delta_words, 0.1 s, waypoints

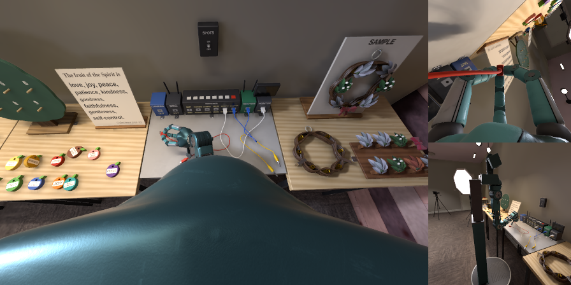R -229 616 342, -91 27 32, -37 -87 -32, 7, tips 0 -12 152, 12 7 152, -8 4 150. Base. Head 1 64. Camera 717, 0 90 44, 100 0 0

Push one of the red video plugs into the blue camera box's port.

R left 8 up 5 away 18 tipnear 5 cw 5 tipleft 6 close 7t501512493i485485488m502500500 E501500
